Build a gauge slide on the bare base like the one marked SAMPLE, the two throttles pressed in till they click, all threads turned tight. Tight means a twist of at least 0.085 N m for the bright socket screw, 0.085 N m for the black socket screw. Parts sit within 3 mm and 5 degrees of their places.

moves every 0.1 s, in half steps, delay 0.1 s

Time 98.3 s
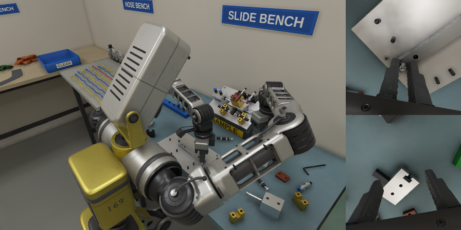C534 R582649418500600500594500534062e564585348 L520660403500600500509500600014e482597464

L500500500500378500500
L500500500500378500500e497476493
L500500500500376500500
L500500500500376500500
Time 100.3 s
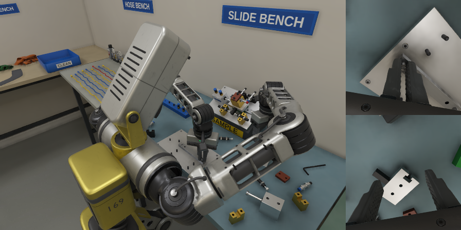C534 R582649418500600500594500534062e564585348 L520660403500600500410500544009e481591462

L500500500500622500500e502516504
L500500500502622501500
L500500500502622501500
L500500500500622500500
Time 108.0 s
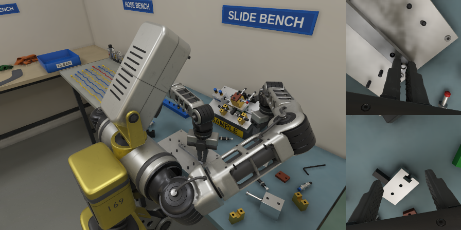C534 R582649418500600500594500534062e564585348 L520660403500600500591500459009e482605465

L498498499500618500500e500504500
L500498500500618500500
L500498500500616500500
L500498500500618500500
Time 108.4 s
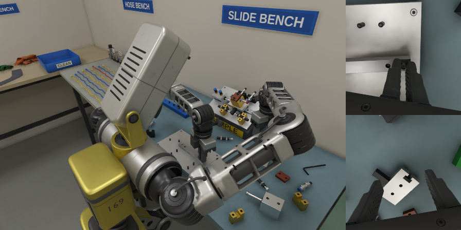C534 R582649418500600500594500534062e564585348 L520660403500600500530500405009e483606465

L499498502500618500500
L499498502500618500500
L500498500500610500500
L500498500500570500500
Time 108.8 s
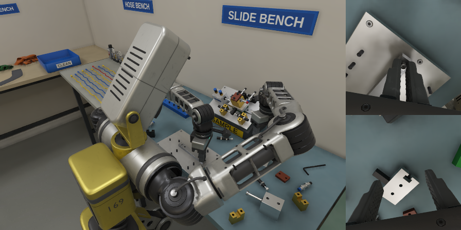C534 R582649418500600500594500534062e564585348 L520660403500600500448500415009e483608465

hold
L500498500501506498500
hold
hold
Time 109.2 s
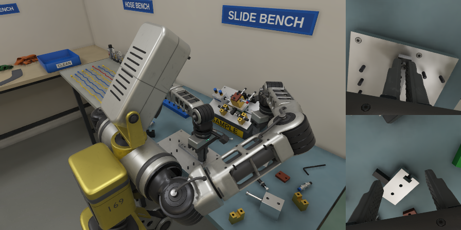C534 R582649418500600500594500534062e564585348 L520660403500600500424500435009e483609465

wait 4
L500496500
hold
hold
L500496500500500500510
L500496500500500500505
hold
hold
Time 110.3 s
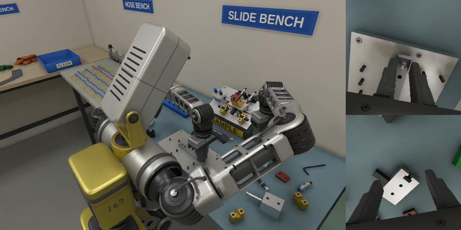C534 R582649418500600500594500534062e564585348 L520660403500600500424500435017e483609465

R514498505504506501500 L500490500
R541494512510518503500 L500470503500498500500
R573490522517532504500 L497456522500482500500
R598488531524544505500 L490456555500454500500
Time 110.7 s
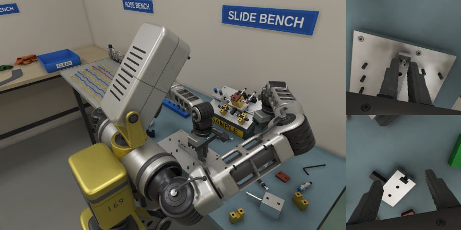C534 R586648419499600504596500528062e565587349 L520657403500600500424500435014e483607465

R608494535525550503500 L484464587500430500500e436472548
R604506533524548500500 L483474610499414502500
R579520527518536498500 L481484619499406502500
R546534515511520498500 L479492623500402500500
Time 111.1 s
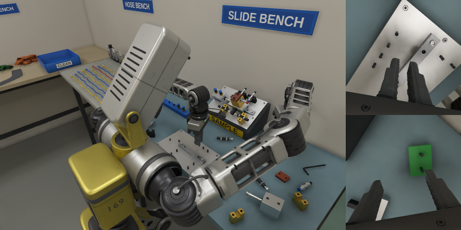C534 R607647425501598520600500495062e565595356 L517649420500600500461500408014e470602474

R517532507 L479496623502402501500
R506516502501502498500 L480496621502402501500
L480496621500404500500
L479498623500404500500e432496516
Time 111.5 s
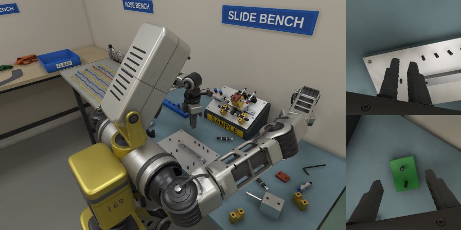C534 R614653427503597525599500486062e564600359 L513647446500600500532500405014e452603483

L480498624500402500500
L482496622502402501500
L480496621502404501500
L481498619502404501500
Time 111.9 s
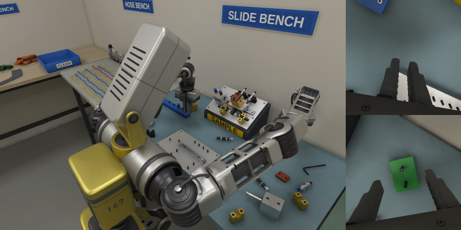C534 R614653427504597525599500486062e564600359 L509647472500600499587500450014e439603486

L483498606500414500500
L485498583501434498500
L491498550503460500500
L497500522502482501500
